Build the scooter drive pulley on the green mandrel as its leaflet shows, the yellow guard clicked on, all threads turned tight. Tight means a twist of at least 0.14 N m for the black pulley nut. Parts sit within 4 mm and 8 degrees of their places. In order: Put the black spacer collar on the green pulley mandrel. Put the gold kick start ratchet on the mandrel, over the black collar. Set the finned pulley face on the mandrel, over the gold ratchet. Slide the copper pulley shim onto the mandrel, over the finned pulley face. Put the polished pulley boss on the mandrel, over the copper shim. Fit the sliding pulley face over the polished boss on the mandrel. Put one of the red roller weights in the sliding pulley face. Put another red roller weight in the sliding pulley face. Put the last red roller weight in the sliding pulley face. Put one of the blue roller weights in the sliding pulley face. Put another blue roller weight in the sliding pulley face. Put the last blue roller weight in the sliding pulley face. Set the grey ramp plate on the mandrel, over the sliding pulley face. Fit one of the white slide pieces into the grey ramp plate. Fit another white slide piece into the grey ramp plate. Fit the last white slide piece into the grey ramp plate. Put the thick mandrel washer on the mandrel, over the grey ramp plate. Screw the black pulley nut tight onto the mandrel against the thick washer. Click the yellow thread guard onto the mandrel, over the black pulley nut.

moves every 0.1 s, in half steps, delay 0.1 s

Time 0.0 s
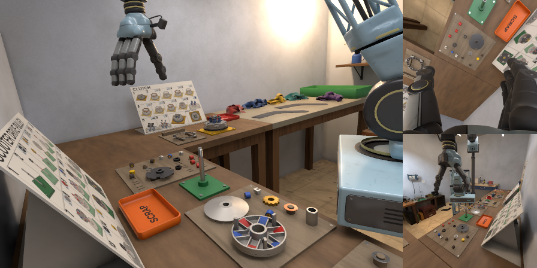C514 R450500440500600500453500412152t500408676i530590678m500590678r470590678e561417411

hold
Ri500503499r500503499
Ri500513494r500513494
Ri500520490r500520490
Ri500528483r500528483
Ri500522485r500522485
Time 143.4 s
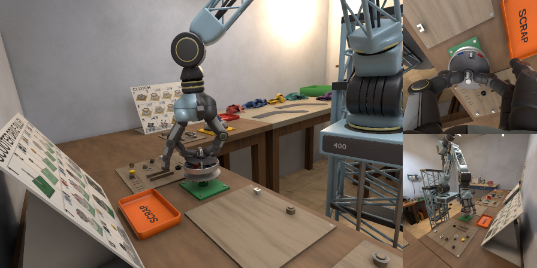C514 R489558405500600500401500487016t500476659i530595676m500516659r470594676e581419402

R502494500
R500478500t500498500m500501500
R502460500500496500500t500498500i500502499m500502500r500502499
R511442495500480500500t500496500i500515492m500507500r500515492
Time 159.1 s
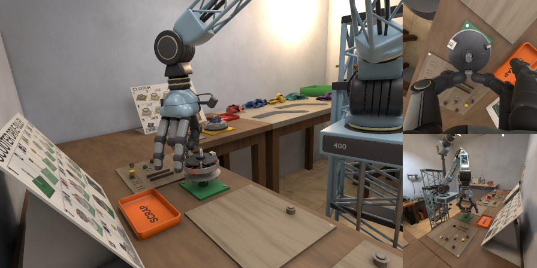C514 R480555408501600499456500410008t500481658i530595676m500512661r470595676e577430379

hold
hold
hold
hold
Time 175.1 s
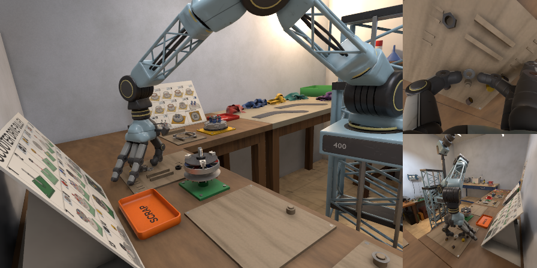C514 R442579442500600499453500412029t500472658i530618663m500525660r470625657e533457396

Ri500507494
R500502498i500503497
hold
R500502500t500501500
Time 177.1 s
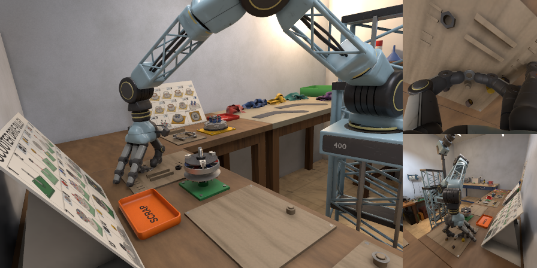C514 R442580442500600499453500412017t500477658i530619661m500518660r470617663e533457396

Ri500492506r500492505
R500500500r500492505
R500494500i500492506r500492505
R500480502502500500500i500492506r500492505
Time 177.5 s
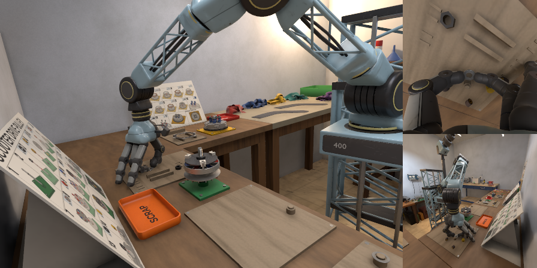C514 R442580442500600499453499412017t500477658i530617663m500518660r470609668e533457397

R504462500i500492505r500493504
R517436486i500492505e535466486
R535418472e554450478
R553410456i500493504r500499501e573438474
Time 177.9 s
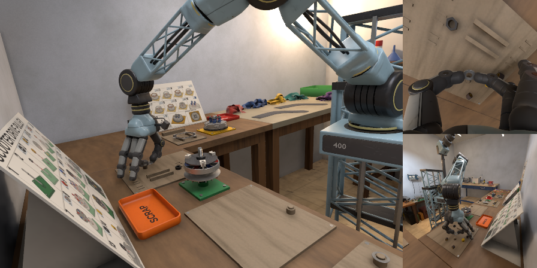C514 R444570440500600499453499412017t500477658i530606670m500518660r470601673e541450395

R568414446e585432472
R577424437e594432473
R583432434e598434477
R587440432e600440481
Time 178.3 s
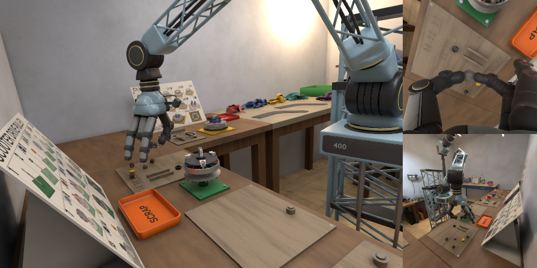C514 R459553429499600499453499412017t500477658i530601674m500518660r470601674e560435389

R588446428e601444487
R588460428e598450491
R587472430e592456498
R579498437e574468498
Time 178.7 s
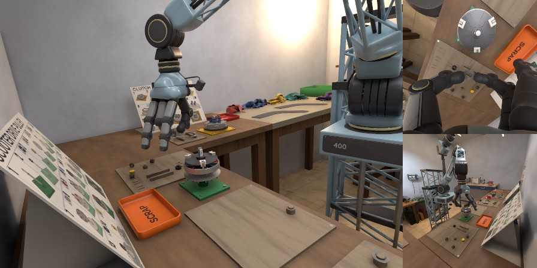C514 R477543414499600499453499412017t500477658i530601674m500518660r470600674e582424388

R568524446e552482494
R542540465e521498490
R517540486e497508488
R502526498
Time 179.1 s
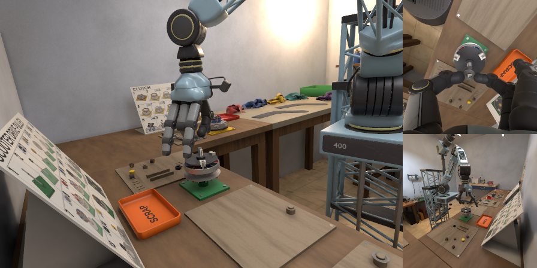C514 R489547404500600500453500412017t500477658i530601674m500518660r470600674e588422386

hold
hold
R500500500
hold
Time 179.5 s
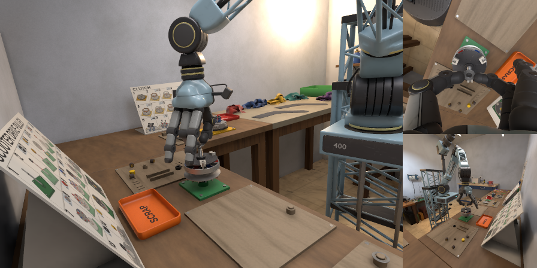C514 R489550404500600500453500412017t500477658i530601674m500518660r470600674e587423386

hold
R502500500
R502506500
R502512500
R500520500
R498526500
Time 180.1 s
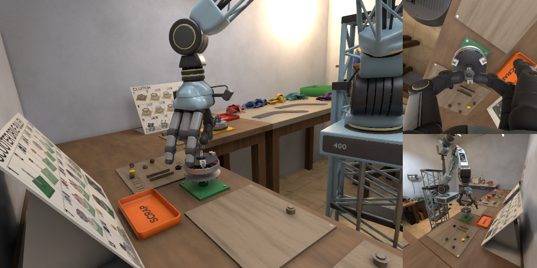C514 R490551404500600500453500412017t500477658i530601674m500518660r470600674e587423386

R500528500
R500524500
R500514500
hold
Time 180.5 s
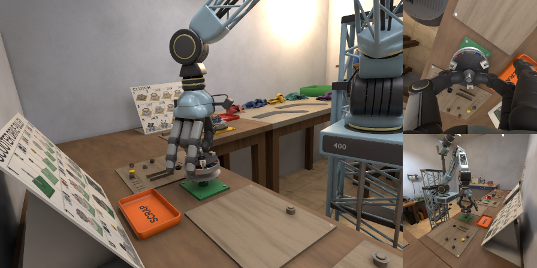C514 R490557404500600500453500412017t500477658i530601674m500518660r470600674e584425384

hold
hold
Rt500501499m500498499
R500498500t500499500m500501500
R500494500
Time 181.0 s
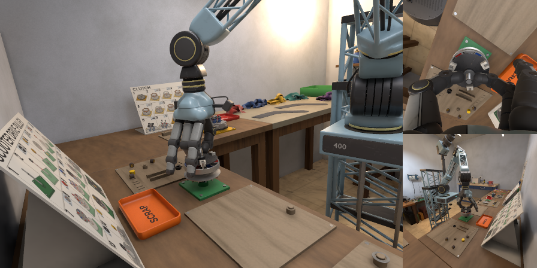C514 R489557404500600500453500412017t500477658i530601674m500518660r470600674e584425384

R500480500t500499500
R498466504t500497500i500509495m500504500r500509495e515490506
R490450517498504500500t500494500i500516490m500507500r500515490e513488513
R478446535498508500500t500496500i500516489r500515490
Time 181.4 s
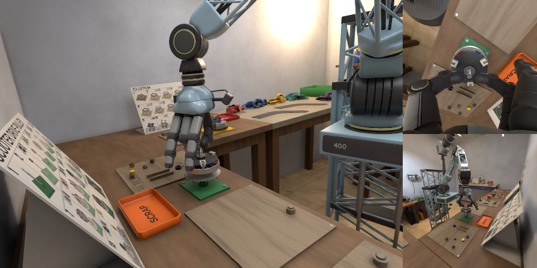C514 R489550405500600499452499412024t500475658i530608669m500521660r470608670e586423386

R461466565496514502500i500514490r500513490
R445494585494520505500i500510492m500502500r500511492
R440524595494522505500r500508494e425528513
R442544591494520505500i500502498e415538510
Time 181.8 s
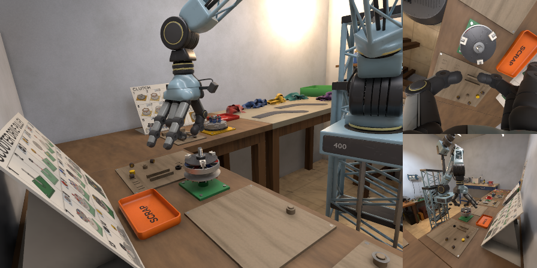C514 R478548422497600496441495419030t500472658i530622659m500526660r470623659e577425390

R451564580496518504500i500503497e413542512
R456580571496516504500i500504496r500501499e415544516
R470590552496512504500e425546513
R480592533498508504500
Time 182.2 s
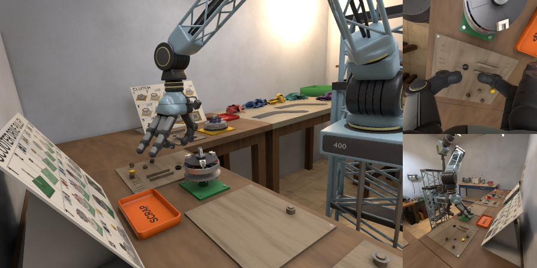C514 R469564436495600493432491427030t500472658i530622660m500526660r470623659e559435393

R492576515i500505496
R496554504
R500528500i500503497
hold
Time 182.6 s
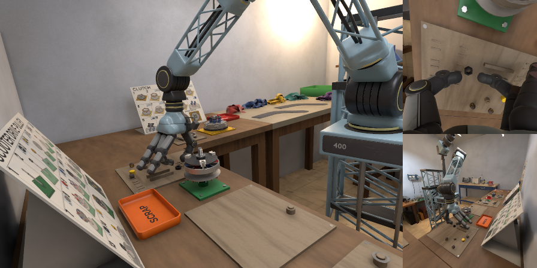C514 R467576438494600493431491428030t500472658i530625657m500526660r470623659e552440394

R502500498500500500500
hold
R500502500t500502500m500498500
R500504500t500505500m500495500
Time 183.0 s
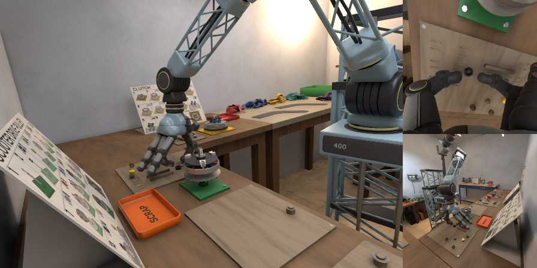C514 R467576438494600493431491428030t500472658i530625656m500526660r470623659e552440394

R500508500500498500500
R500510500t500504500m500495500
R500510500t500503500m500495500
R500506500t500503500m500495500
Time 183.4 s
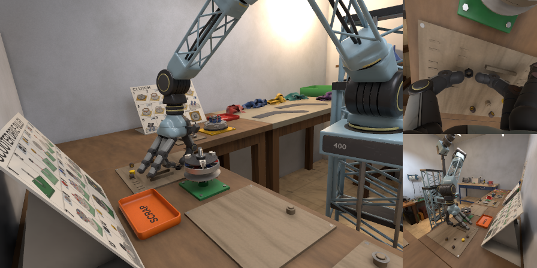C514 R467578438494600493432491427019t500477658i530625656m500520660r470623659e551440394

R500504500t500503500m500495500
Rt500504500m500495500
Rt500504499m500495500
Rt500504499m500499500
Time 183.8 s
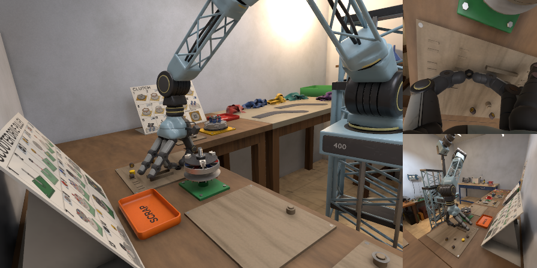C514 R467578438494600493432491427011t500480659i530625656m500515661r470623659e550441394

Rt500501498i500498501m500497498r500501499
Rt500503497i500493506m500493495r500498502
Rt500504497i500493506m500489494r500493505
Rt500505497i500492506m500490495r500491507
R502496500t500506497i500492506m500490495r500491507
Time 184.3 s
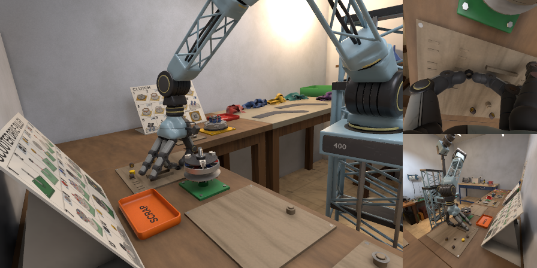C514 R467578438494600493432491427011t500480658i530618663m500515660r470614666e550441394

R502480500i500492506r500496503
R504458498500496500500i500492505r500498501e522482498
R508430485500482500500i500492505r500498501e542466499
R518410468500466500500i500492505e561450507
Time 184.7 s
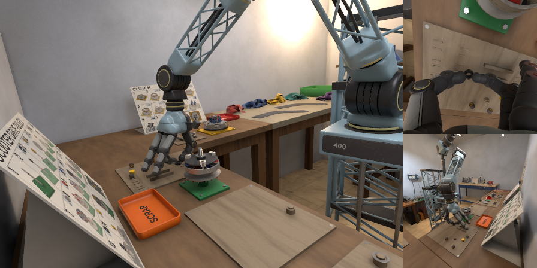C514 R468570437494600493436491424011t500480658i530608669m500515660r470608670e555436394

R531402452500446500500i500492505r500496502e576440518
R541406437500428500500i500492504r500495503e583438525
R544420429500420498500i500493504r500495503e580446527
R546432428500418498500i500494503r500495503e572454528
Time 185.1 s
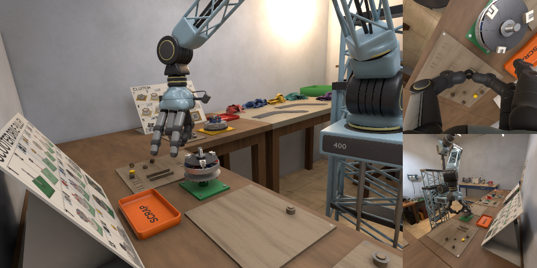C514 R476551425497600491478490403011t500480658i530599674m500514660r470604672e573424399

R544446429500418498500e561464525
R544460427500418498500
R544484431500422498500
R539506437500430498500
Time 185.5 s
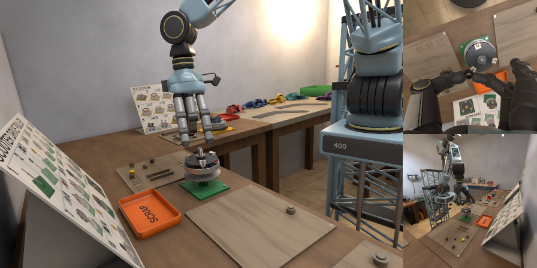C514 R486542410503600491536491407011t500480658i530595676m500514660r470601674e584417404

R526526459500454498500
R512536479500478500500
R503528494
hold
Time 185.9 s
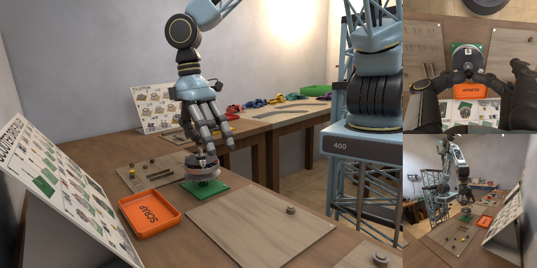C514 R490548404505600493556491417011t500480658i530595676m500514660r470601674e584417403

hold
hold
R500500502
R502502502
R502510500
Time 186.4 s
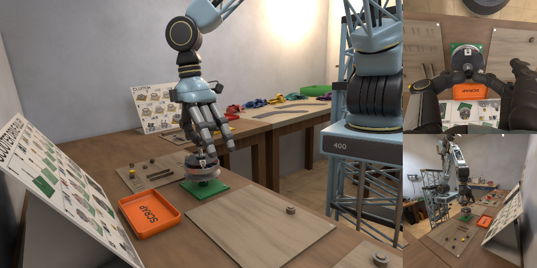C514 R490548405505600492555491417011t500480658i530595676m500514660r470601674e584417403

R500516500e491506489
R498522500e487508487
R500524500e487508489
hold
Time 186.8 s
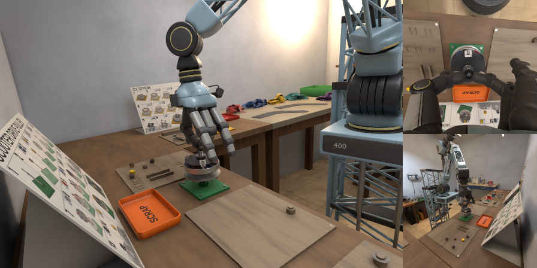C514 R490553405505600492555491417011t500480658i530595676m500514660r470601674e582419401

R502504500
hold
hold
R500500500508522503500m500489494
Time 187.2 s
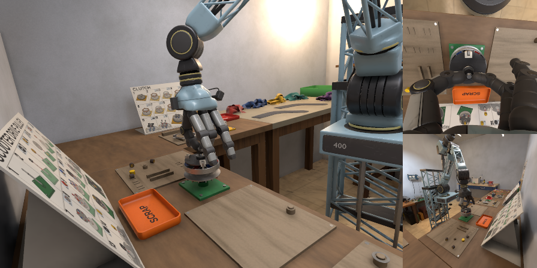C514 R490553405505600492555491417011t500480658i530595676m500515660r470601674e581419401

R500500498515546508500
R500500498513570507500
R498500500506586501500e509512457
R498500502502594500500
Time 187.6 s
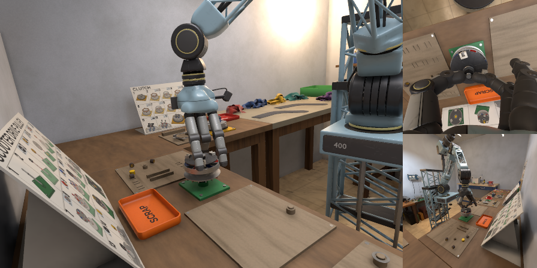C514 R490553404500600499512499401011t500480658i530595676m500514660r470601674e585420394

R498500502500596500500e503518453
R498500502500598500500
R498500502500598500500
R500500502500600500500e502526445
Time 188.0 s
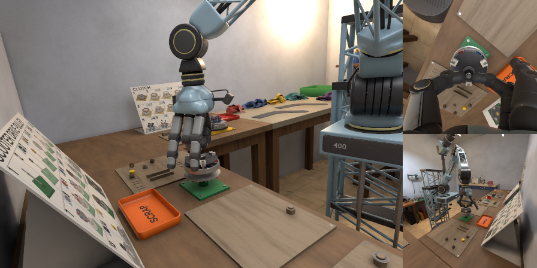C514 R489553404500600499444499417011t500480658i530595676m500514660r470601674e586423385

R500500502500600500500
R500502502500600500500e499534438
R500502502500600500500
R500502502500600500500
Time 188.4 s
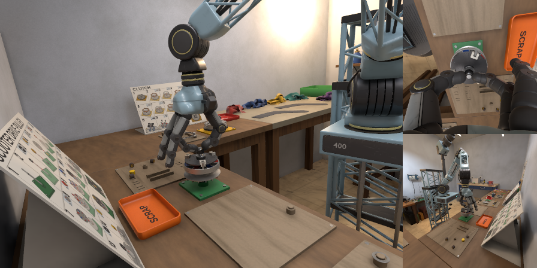C514 R489553405500600499403500476011t500480658i530595676m500515660r470601674e586430372

R502502502500600500500e497544438
R502502502500600498500
R502502502502600498500e495554436
R502502502500600500500
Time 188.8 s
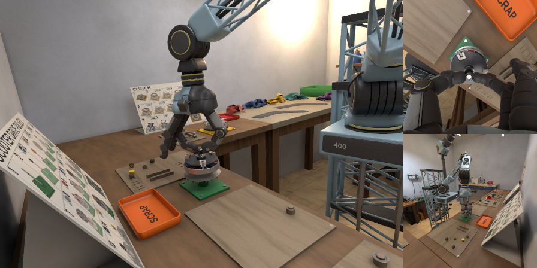C514 R489554405500600499412501548011t500480658i530595676m500515660r470601674e585439360

R502502500500598500500e495556440
R502502500500596500500
R502502500500596498500
R502502500500594498500e489556453
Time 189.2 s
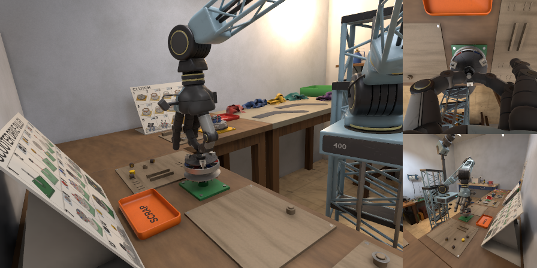C514 R489554405500600499465501594011t500480658i530595676m500515660r470601674e584450349

R502502500500592500500
R502502498502592500500e491560457
R502502498500592500500
R502502498500592498500e488556467
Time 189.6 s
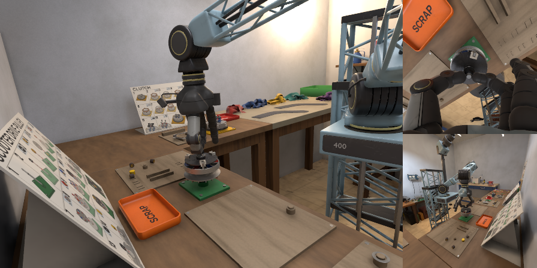C514 R490554405500600500532500595011t500480658i530595676m500515660r470601674e582462340

R500502498498590500500
R500502498500588500500e487554471
R500502498500588500500
R500502498500588498500e485552478
